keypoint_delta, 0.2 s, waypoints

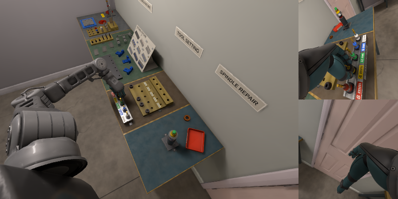R 345 297 -346, 0 100 0, 89 0 45, 96, tips 15 -12 123, 21 106 124, 4 106 125, -13 107 122. L -198 715 515, 0 100 0, -87 0 50, 23, tips 13 -28 124, 24 -66 125, 7 -66 125, -10 -41 57. Base. Head 63 56. Camera 782, 0 83 56, 100 0 0

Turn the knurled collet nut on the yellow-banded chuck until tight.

R500499500 L500500499485501485514501516t502505500i500498500m500496500r500501505 B500500500 E498500
